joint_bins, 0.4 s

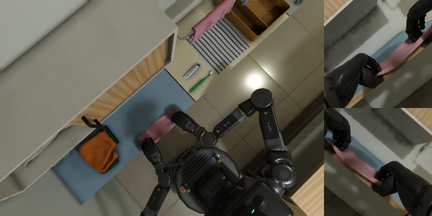R joints 84 41 -108 125 -10 -72 100, 512 -76 9, 53 12 -84, 82 19 54, 17, tips 15 31 124, 21 63 125, 4 62 125, -13 62 122, -28 64 109. L joints 41 41 -59 125 -11 -64 64, 515 99 7, 53 -11 -84, -82 18 -54, 12, tips 16 -35 122, 21 -60 124, 4 -64 124, -13 -61 122, -27 -63 109. Torso joints 187. Base. Camera 508 28 1179, 9 -8 -99, -67 -74 0

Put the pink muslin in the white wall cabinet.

146 126 130 127 171 134 117 0 131 151 119 127 116 124 129 121 126 128 125 128 128 125 128 145 125 131 127 167 110 113 0 128 130 130 128 128 129 128 129 128 128 129 128 128 130 128 127 128 128 128
